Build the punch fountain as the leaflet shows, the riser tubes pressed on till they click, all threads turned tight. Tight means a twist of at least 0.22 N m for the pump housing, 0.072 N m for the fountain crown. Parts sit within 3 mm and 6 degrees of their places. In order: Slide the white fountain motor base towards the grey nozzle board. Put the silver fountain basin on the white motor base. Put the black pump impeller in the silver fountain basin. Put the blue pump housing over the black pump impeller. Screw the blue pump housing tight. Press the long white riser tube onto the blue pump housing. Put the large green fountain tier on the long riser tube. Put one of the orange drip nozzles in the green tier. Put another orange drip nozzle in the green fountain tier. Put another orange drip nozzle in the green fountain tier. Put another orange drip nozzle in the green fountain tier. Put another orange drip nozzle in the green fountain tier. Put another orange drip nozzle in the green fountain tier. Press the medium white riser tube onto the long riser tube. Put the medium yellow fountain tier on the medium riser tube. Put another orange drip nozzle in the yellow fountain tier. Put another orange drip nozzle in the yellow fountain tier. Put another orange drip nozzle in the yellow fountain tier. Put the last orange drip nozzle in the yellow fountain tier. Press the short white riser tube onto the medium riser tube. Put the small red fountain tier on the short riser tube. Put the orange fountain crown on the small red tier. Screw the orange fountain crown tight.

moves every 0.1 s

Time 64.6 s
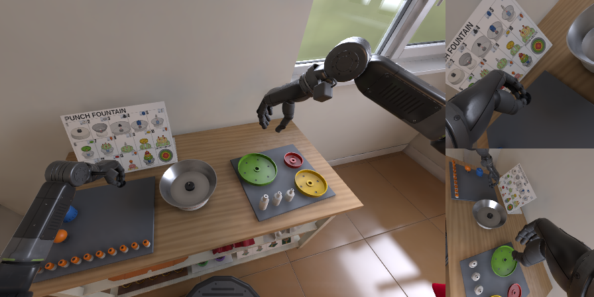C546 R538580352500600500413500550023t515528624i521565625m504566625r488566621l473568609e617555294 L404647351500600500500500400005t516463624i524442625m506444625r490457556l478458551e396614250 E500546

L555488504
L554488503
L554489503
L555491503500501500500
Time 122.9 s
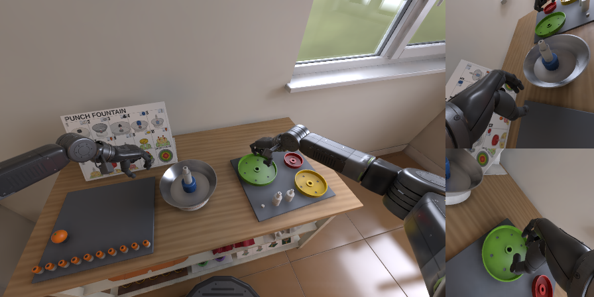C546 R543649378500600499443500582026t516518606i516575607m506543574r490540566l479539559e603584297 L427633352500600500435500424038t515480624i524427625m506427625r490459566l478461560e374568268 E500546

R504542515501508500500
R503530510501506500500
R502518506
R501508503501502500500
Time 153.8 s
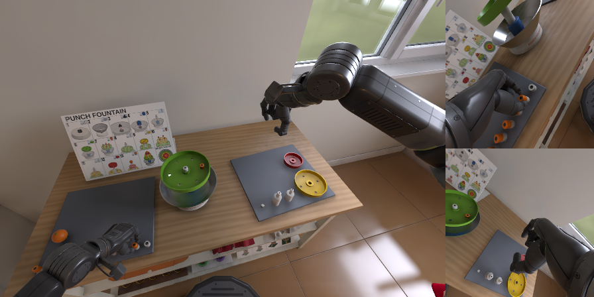C545 R538581352500600500466500594025t516519606i516575608m506544575r490541566l479539559e613560298 L428666299500600500473500404005t515469625i515440626m507457574r490460566l479461560e391603205 E500546

L500498500t501490497l501500497
L501490500t501489497i502510497m500500497r500500497
L502480503500501500500i501510497m500500497r500500497l501499497
L507471512500504500500m500500497r500500497
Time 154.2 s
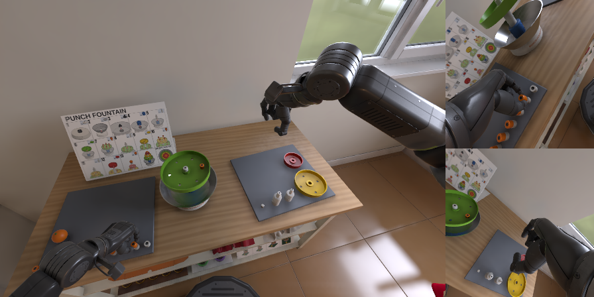C545 R538581352500600500466500594025t516519606i516575608m506544575r490541566l479539559e613560298 L428662299500600500472500404004t515468624i516441626m507457570r490460562l479461556e390602206 E500546

L513465521500508500500m500500497r500500497l500500498
L519463528500512500500m500500497r500500497l500500498
L521462533500514500500
L522462535500514500500m500500497r500499497l500499498
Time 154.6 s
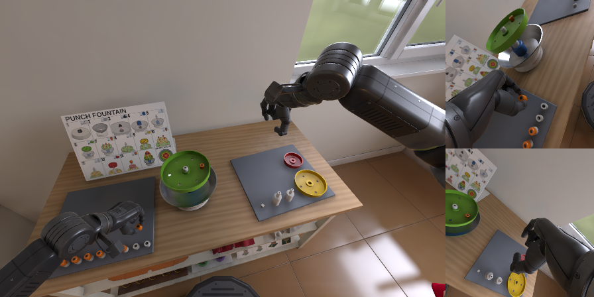C546 R538581352500600500466500594025t516519606i516575608m506544575r490541566l479539559e613560298 L435647310500600500458500409004t515468625i516441626m507456567r490460559l479460554e383600223 E500546

L522462534500514499500
L522461534500515499500
L522462534500515499500m500499498r499499499l500499499
L524464537500515500500e515507558
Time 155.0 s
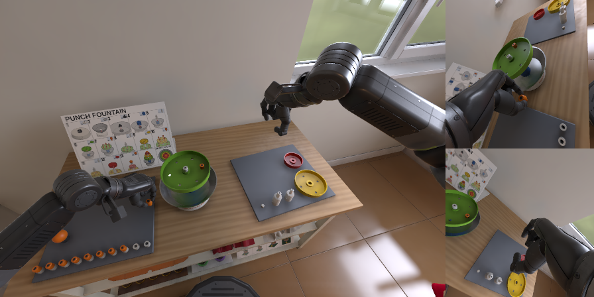C546 R538581352500600500466500594025t516519606i516575608m506544575r490541566l479539559e613560297 L444632325500600500440500420004t515468625i516441626m507456564r490459557l479459552e382601246 E500546

L525468538500516500500e522507558
L527473541501517499500r500498499l500499499
L528480543501518499500
L529488544500518500500
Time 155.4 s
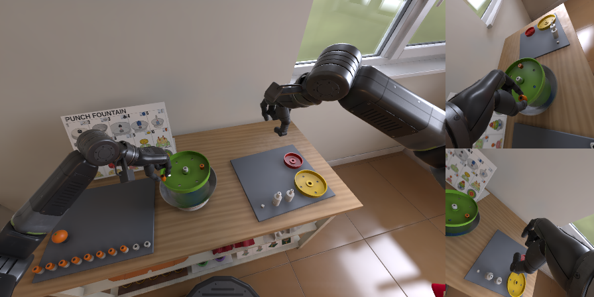C546 R538581352500600500466500594025t516519606i516575608m506544575r490541566l479539559e613560297 L455622341500600500422500437005t515468625i516441626m507455563r490457556l478458551e393603270 E500546

L529493544500518500500
L528499543501518500500
L528503543501519499500
L526508539501517499500
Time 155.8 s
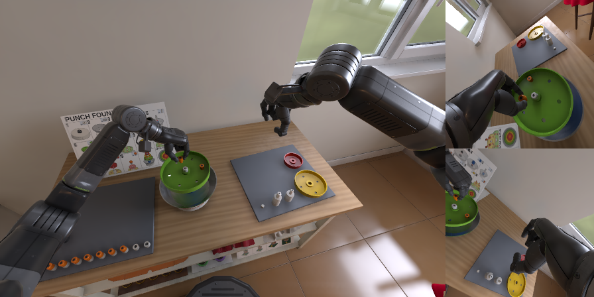C546 R538581352500600500466500594025t516519606i516575608m506544575r490541566l479539559e613560297 L467621360500600499408500461005t515468625i516441626m507455563r490457556l478458551e408599291 E500546

L522512533501514500500
L513514520501508500500
L505514509501504500500
L500509501
